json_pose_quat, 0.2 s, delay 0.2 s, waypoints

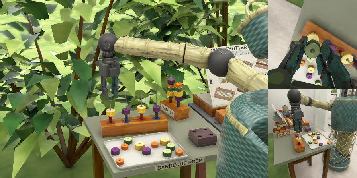R 824 292 198, 0 0 -100, 11 -99 0, 32. Camera -918 760 891, 89 -30 -35, -32 -95 -1
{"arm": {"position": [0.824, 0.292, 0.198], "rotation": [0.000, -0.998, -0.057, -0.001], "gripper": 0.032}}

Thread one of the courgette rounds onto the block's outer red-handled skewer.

{"arm": {"position": [0.824, 0.292, 0.148], "rotation": [-0.001, -0.998, -0.063, -0.002], "gripper": 0.030}}
